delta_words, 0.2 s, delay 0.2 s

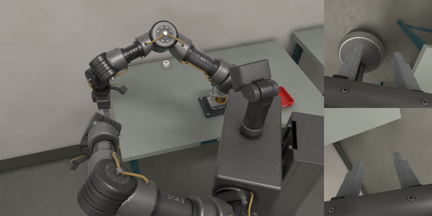R -263 938 830, 0 100 0, 12 0 -99, 48. L -233 937 526, 0 100 0, -19 0 98, 48. Base. Camera 1172, -3 74 67, 100 4 0

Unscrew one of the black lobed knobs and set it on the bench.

R right 1 up 1 L up 1 away 1 tipaway 0 B500500365
